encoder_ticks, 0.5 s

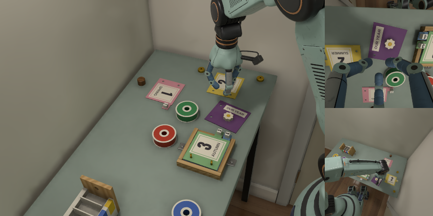R joints 63 17 109 14 52 -110, 195 -384 96, 0 5 -100, 78 62 4, 30, tips 0 -23 147, 20 12 146, -20 11 147. Torso joints 168. Base. Camera 283 425 816, 9 -71 -70, -100 -5 -8
2764,2238,3292,2212,2645,793,30,0,-23,147,20,12,146,-20,11,147,168,0,0,2048

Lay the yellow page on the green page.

2853,2410,3036,2191,2720,739,30,0,-23,146,20,11,146,-20,12,147,168,0,0,2048
